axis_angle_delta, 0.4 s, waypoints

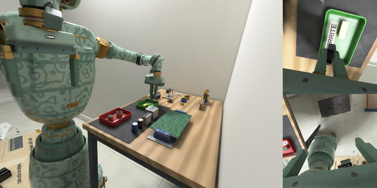R 426 -210 228, 0 0 -100, 0 -100 0, 110. L 431 347 73, 0 1 -100, -100 1 0, 14. Base. Camera 761 -361 316, -48 83 -29, 85 52 8

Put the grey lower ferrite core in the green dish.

right position: 0.0 0.0 0.0; rotation: -0.76 -0.65 -0.01 0.1
left position: -2.2 1.0 -4.6; rotation: -0.06 1.00 0.08 0.3; gripper: 0.6
